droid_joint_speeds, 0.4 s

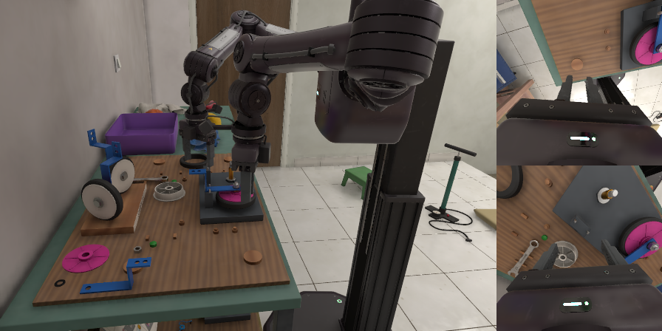R joints 107 19 -116 94 -68 15 109, 486 -66 123, -1 0 -100, -82 57 1, 84. L joints 136 67 -130 137 -80 13 -35, 335 262 184, 0 0 -100, -18 -98 0, 26. Torso joints 764. Base. Camera 343 912 531, -1 -92 -40, -100 0 2

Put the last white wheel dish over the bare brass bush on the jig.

[-0.26, -0.59, -0.26, -1.14, 0.15, 0.30, -0.43, 0.09, 0.00, 0.00, 0.00, 0.01, 0.00, 0.00, 0.01, 0.76, 0.001, 0.000, 0.000, 0.000]
